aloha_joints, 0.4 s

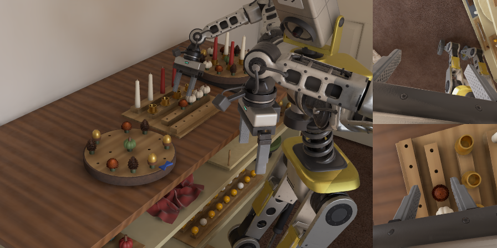R joints 59 111 -84 109 -62 50 -61, 297 -477 114, 31 30 -90, 70 -71 0, 53. L joints 7 115 19 119 125 -99 35, 295 341 356, 0 0 -100, 0 -100 0, 110. Torso joints 423. Base. Camera 608 1184 914, -17 -86 -49, -98 18 3
[0.114, 2.010, 0.338, 2.078, 2.181, -1.721, 0.605, 1.00, 1.036, 1.943, -1.470, 1.896, -1.090, 0.868, -1.057, 0.48, 0.423, 0.000, 0.000, 0.000]

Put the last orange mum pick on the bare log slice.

[0.115, 2.010, 0.338, 2.078, 2.181, -1.721, 0.606, 1.00, 1.042, 1.963, -1.491, 1.863, -1.054, 0.884, -1.131, 0.48, 0.423, 0.000, 0.000, 0.000]
